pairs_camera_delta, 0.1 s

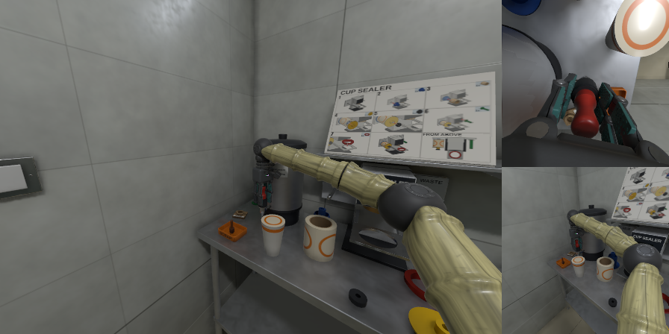R 54 146 761, 0 98 22, -79 14 -59, 41. Base. Camera 477, 0 -98 -22

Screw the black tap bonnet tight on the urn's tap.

position x=+0 y=+0 z=+0 rotation rx=+0.0 ry=+4.9 rz=+1.1 grip=-21 | base forward=+0 left=+0 turn_left=+0.0
